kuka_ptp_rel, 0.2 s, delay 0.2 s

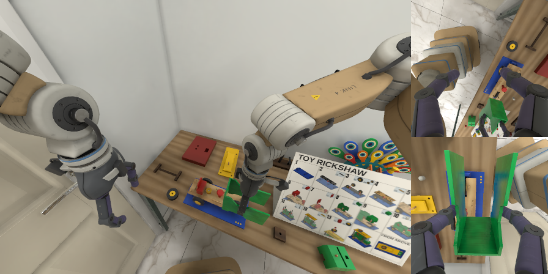R joints 113 19 -109 127 -69 9 47, 291 -157 975, 0 0 -100, -87 50 0, 63, tips 0 -41 146, 0 39 146. L joints 131 22 -97 130 -70 33 17, 270 151 1096, 0 -1 -100, 100 -8 1, 65, tips 0 42 146, 0 -40 147. Torso joints 538. Base. Head -7 41. Camera 103 -10 1415, 75 -9 -66, -12 -99 0

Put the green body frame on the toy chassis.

R: PTP_REL {A1 -0.88, A2 -4.22, A3 -0.39, A4 -9.86, A5 -0.19, A6 2.22, A7 -5.23}
R: GRIP(47.8)
L: PTP_REL {A1 -0.01, A2 -0.03, A3 -0.01, A4 -0.05, A5 -0.01, A6 0.00, A7 -0.03}
L: GRIP(65.8)
